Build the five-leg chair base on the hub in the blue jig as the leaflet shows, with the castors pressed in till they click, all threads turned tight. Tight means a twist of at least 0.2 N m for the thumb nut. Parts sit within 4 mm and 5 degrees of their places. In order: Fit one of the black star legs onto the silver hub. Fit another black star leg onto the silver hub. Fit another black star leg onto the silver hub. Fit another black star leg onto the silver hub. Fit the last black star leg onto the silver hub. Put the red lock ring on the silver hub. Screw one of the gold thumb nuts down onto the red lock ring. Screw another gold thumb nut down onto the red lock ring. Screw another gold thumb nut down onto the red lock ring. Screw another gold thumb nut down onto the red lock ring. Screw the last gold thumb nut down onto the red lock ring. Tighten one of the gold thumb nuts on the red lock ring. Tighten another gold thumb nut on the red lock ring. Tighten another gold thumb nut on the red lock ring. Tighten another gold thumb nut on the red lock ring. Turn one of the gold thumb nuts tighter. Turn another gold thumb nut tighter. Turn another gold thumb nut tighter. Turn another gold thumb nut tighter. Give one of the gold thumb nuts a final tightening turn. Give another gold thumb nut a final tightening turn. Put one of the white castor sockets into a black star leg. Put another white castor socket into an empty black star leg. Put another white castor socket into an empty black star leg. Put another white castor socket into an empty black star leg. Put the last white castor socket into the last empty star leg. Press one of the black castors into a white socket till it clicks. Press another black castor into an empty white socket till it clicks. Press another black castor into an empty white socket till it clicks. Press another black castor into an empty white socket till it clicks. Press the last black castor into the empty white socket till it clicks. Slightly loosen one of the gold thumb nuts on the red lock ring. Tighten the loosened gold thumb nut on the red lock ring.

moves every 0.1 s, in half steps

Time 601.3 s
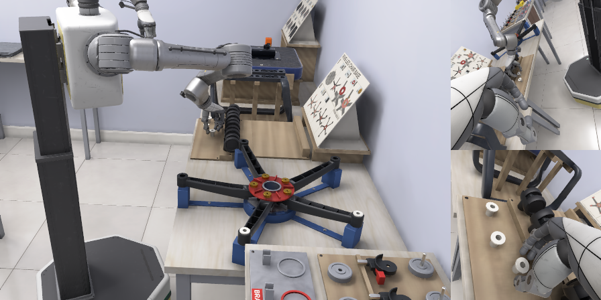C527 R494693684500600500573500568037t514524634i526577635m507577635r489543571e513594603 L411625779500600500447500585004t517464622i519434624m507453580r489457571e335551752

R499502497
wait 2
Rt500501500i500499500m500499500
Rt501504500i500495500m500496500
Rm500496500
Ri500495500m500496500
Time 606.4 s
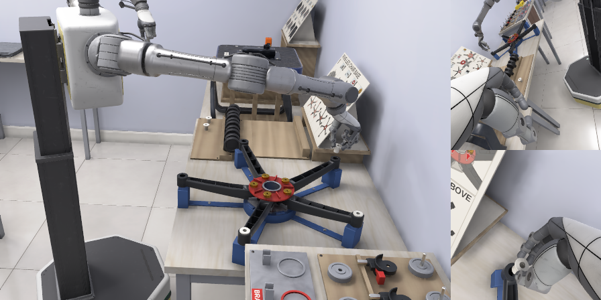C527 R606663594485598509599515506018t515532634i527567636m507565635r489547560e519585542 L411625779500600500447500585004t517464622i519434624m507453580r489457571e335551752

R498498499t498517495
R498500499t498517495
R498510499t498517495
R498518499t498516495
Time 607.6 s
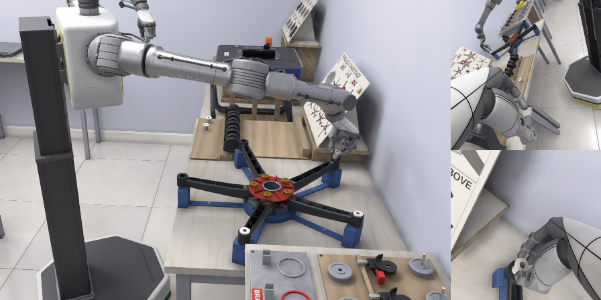C527 R606669595485598509599514506018t515532634i526567636m507566635r489547560e519589543 L411625779500600500447500585004t517464622i519434624m507453580r489457571e335551752

R502500496t498517495
R500500496t498517495
R499502497t498516495
R499504497t498516495
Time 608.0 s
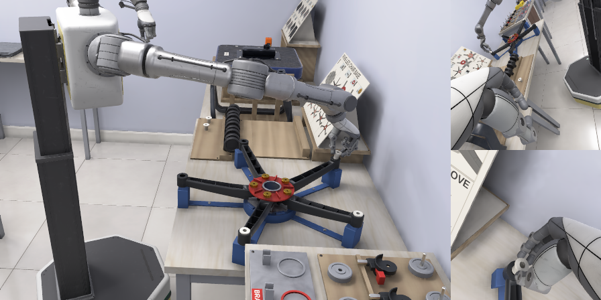C527 R607669594485598509599515506018t515532634i526567636m507566635r489547560e519590544 L411625779500600500447500585004t517464622i519434624m507453580r489457571e335551752

Rt498516495
Rt498517495
Rt498517495
Rt497517495
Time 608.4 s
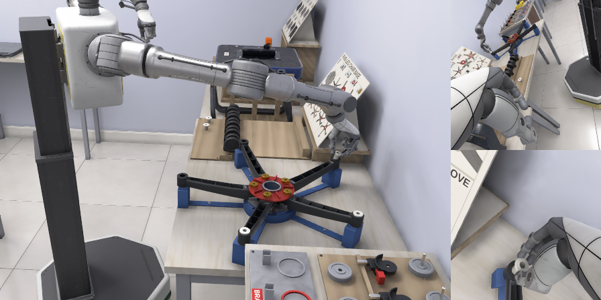C527 R607670594485598509599515506018t515531634i526567636m507566635r489547560e519590544 L411625779500600500447500585004t517464622i519434624m507453580r489457571e335551752

R498498499498500499500t497517495
R496500500495502493500t497517495i498489496
R493504501493500487500t497517495e500478500
R492504502493500484500t497517495
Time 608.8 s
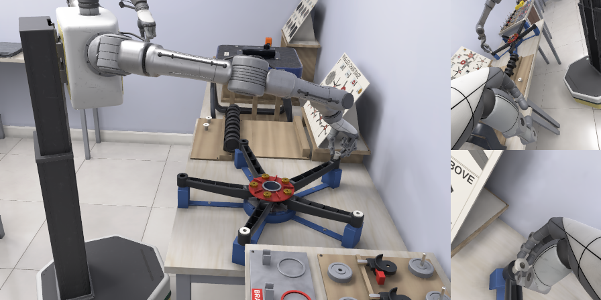C527 R606671594491599505599509506018t515531634i526566635m507566635r489547560e519587543 L411625779500600500447500585004t517464622i519434624m507453580r489457571e335551752

R492506502492500486500t497517495
R492508502493500487500t497517495
R493506501494500490500t497517495
R496504500497500494500t497517495m500495498
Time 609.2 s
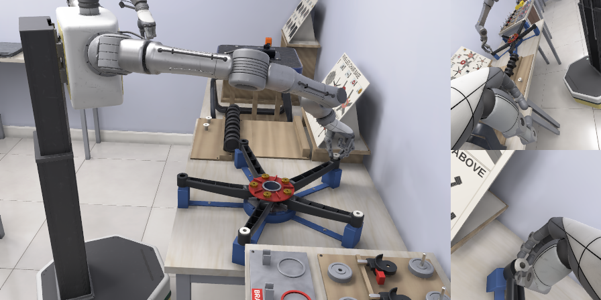C527 R606672595500600500600500505018t515531634i526566635m507566635r489547560e519583544 L411625779500600500447500585004t517464622i519434624m507453580r489457571e335551752

R496504498t497517495
Rt497517495
Rt497517495
Rt497517495
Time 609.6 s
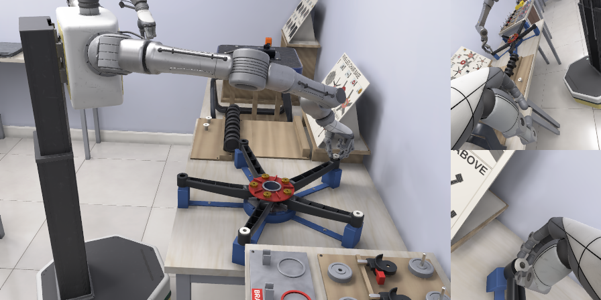C527 R606673595500600500600500505018t515531634i526566635m507566635r489547560e519583544 L411625779500600500447500585004t517464622i519434624m507453580r489457571e335551752

Rt497517495
Rt497517495
Rt497517495
R498498499t497517495
Rt497517495
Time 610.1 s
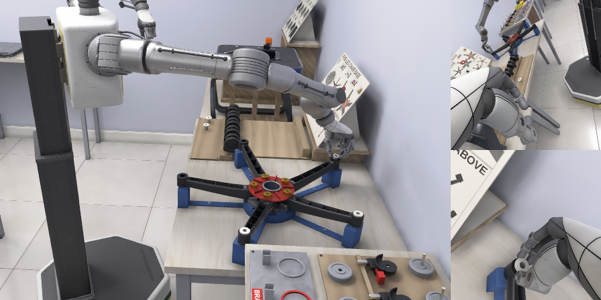C527 R606673595500600500600500505018t515531634i526566635m507566635r489547560e519583544 L411625779500600500447500585004t517464622i519434624m507453580r489457571e335551752

Rt497517495
Rt497517495
Rt497517495
Rt497517495
Rt498509498i499495499m500498499
Rt500501500i500499500m500499500
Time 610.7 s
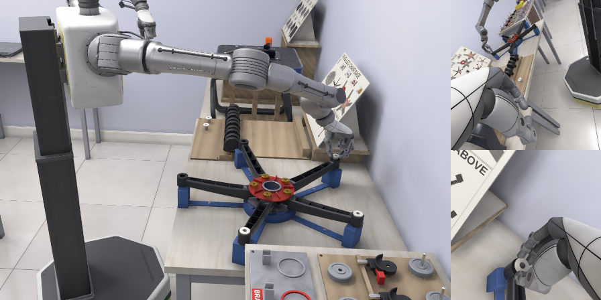C527 R606673595500600500600500505019t515531634i527566635m507566635r489547560e519583544 L411625779500600500447500585004t517464622i519434624m507453580r489457571e335551752

R496496498t500499500i500501500m500501500
hold
R498496499t500500499i500501500m500501500
Rt500499500i500501500m500501500
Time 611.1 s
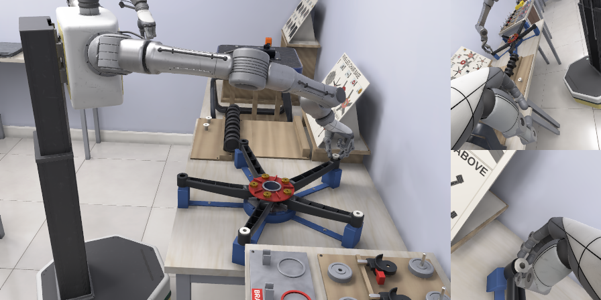C527 R605672595500600500600500505022t515529634i527568636m507567635r489547560e519583544 L411625779500600500447500585004t517464622i519434624m507453580r489457571e335551752

Rt499496500i500505500m500506500
Rt499492500i499509500m500512500r500498505
R496486498t499494500m500509500r500497507
R497464496t500498500r500498508
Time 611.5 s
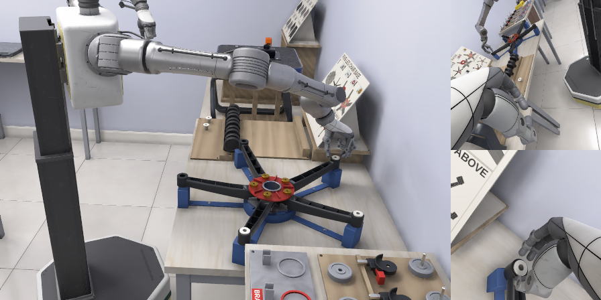C527 R605671595500600500600500505038t514523634i526576636m507577635r489545564e519582544 L411625779500600500447500585004t517464622i519434624m507453580r489457571e335551752

R497438496t500501500r500499506
R496418498
R494404494t500501500r500500502
R486402488499504502500r500500501
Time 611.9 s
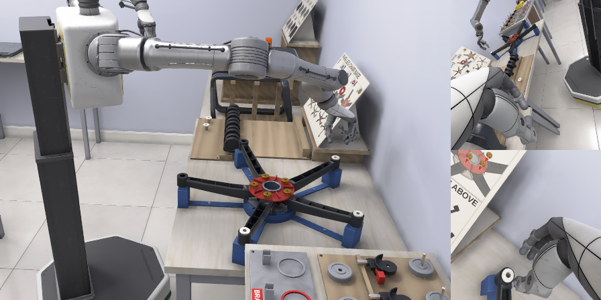C527 R605658595501600500600499505038t514523634i526577636m507578635r489544570e518573539 L411625779500600500447500585004t517464622i519434624m507453580r489457571e335551752

R471414470499510502500
R451434448499518502500
R435456432499524502500
R423472424500526500500
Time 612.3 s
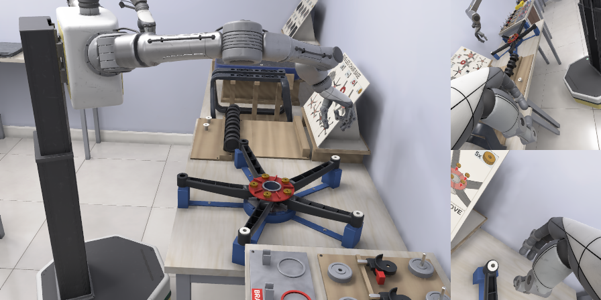C527 R598641588501600500600499496038t514524634i526577636m507578635r489544571e512560528 L411625779500600500447500585004t517464622i519434624m507453580r489457571e335551752

R421482420499528502500
R421484420501530503500e458468443
R423484421500530504500
R421484420498528504500
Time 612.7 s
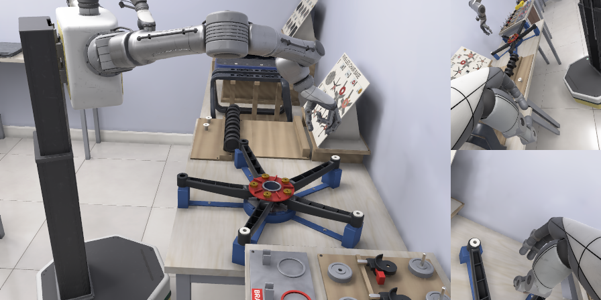C527 R581637571502600501597499475038t514524634i526577636m507578635r489544571e502553513 L411625779500600500447500585004t517464622i519434624m507453580r489457571e335551752

R419486419498528504500
R419486419499528502500
R421484420499530502500
R421484420498530504500
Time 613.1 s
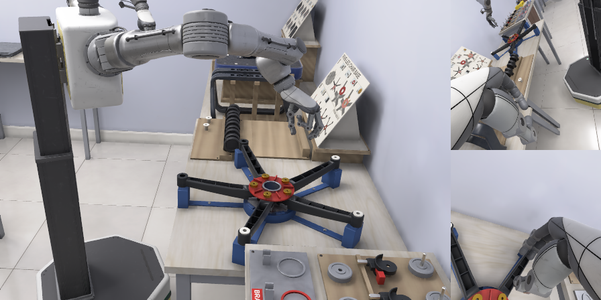C527 R565634555502600500590499456038t514524634i526577636m507578635r489544571e489551499 L411625779500600500447500585004t517464622i519434624m507453580r489457571e335551752

R421484420498528504500
R423486421499528502500
R421486420499530502500
R420484422501530503500
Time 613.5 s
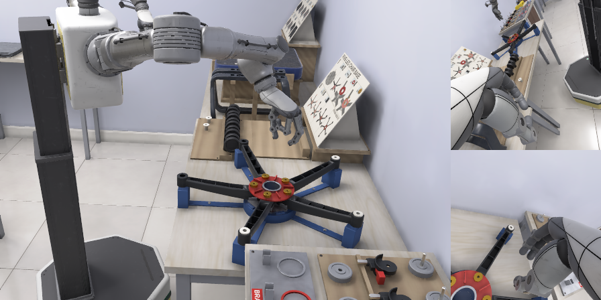C527 R546630536501600500577499436038t514524634i526577636m507578635r489544571e474551487 L411625779500600500447500585004t517464622i519434624m507453580r489457571e336551752

R422484423501528503500
R423484421498528504500
R427486425498526504500
R435488435499524502500e430520470
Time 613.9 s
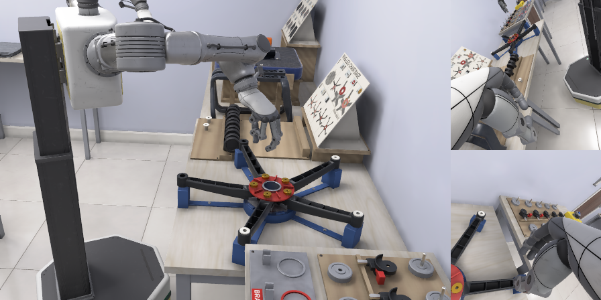C527 R530626520501600500562500422038t514524634i526577636m507578635r489544571e456554478 L411625779500600500447500585004t517464622i519434624m507453580r489457571e336551752

R448490449499520502500
R463492464499514502500
R479496477499508502500
hold
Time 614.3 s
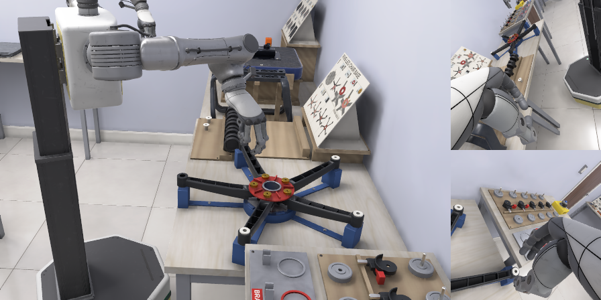C527 R522625512500600500554500416038t514524634i526577636m507578635r489544571e446557475 L411625779500600500447500585004t517464622i519434624m507453580r489457571e336551752

R497500496
hold
hold
B497498496
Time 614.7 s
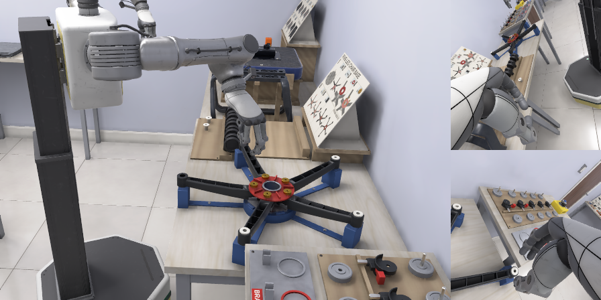C527 R522625512500600500553500415038t514524634i526577636m507578635r489544571e446557474 L411625779500600500447500585004t517464622i519434624m507453580r489457571e336551752

B489493485
B478486470
B467479454
B458473442
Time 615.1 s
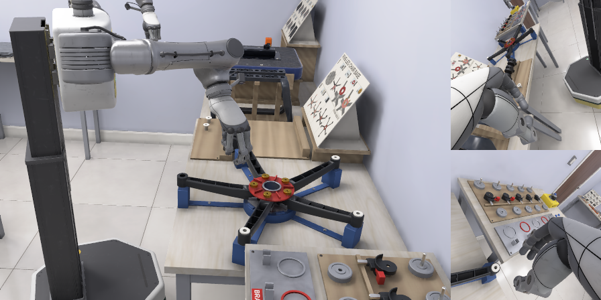C527 R507625493500600499546499411038t514524634i526577636m507578635r489544571e427557461 L420626769500600499454501589004t517464622i519434624m507453580r489457571e341551747

B452470434
B450469431
B451470432
B455473437
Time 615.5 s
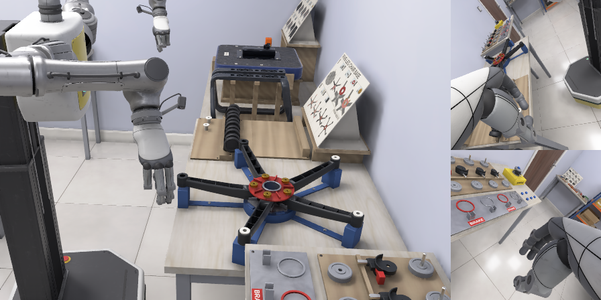C527 R465625449500600500527500404038t514524634i526577636m507578635r489544571e382557436 L435624737500600500473500596004t517464622i519434624m507453580r489457571e355551733

B462477446
B471481459
B482488474
hold
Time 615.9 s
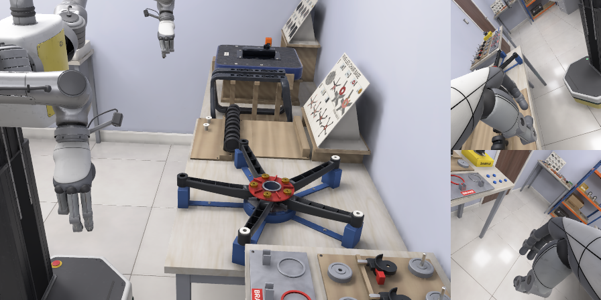C527 R435625428501600500515500401038t514524634i526577636m507578635r489544571e351557425 L441624717500600500485500599004t517464622i519434624m507453580r489457571e362551723

hold
hold
hold
hold
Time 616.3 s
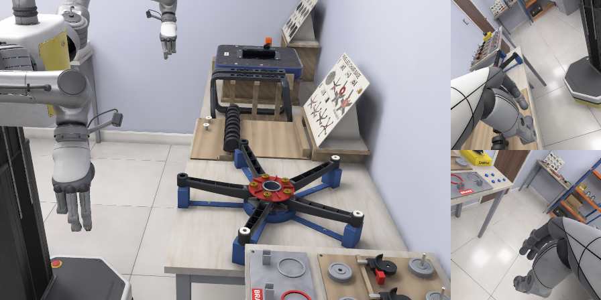C527 R436625429500600500515500401038t514524634i526577636m507578635r489544571e351557425 L443626718500600500485500599004t517464622i519434624m507453580r489457571e362551723

hold
hold
hold
hold
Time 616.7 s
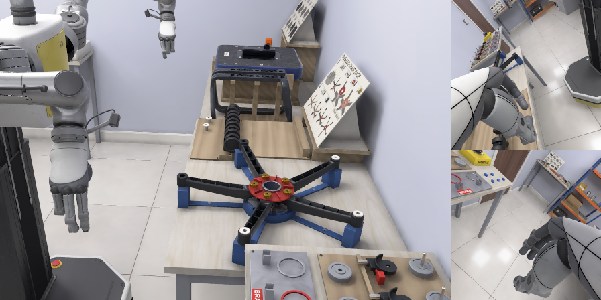C527 R435625428500600500515500401038t514524634i526577636m507578635r489544571e351557425 L442625717500600500485500599004t517464622i519434624m507453580r489457571e362551723

hold
Li500500501
Lt499505505i500493506m499500507
Lt496519511i499477512m498494526
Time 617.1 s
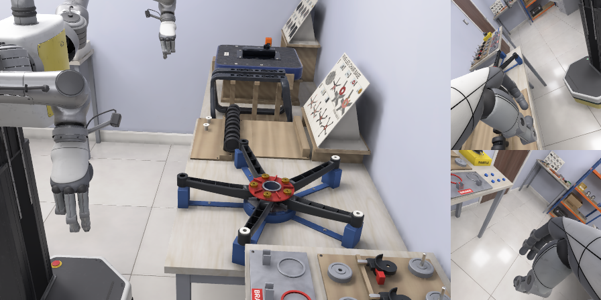C527 R435625428500600500515500401038t514524634i526577636m507578635r489544571e351557425 L442625717500600500485500599006t517465623i518433626m507453581r489457571e362551723

Lt493536512i502463511m497468548
Lt493538506i504465505m501446546
Lt495529499i504482499m502446528
Lt498514497i505491498m501466507
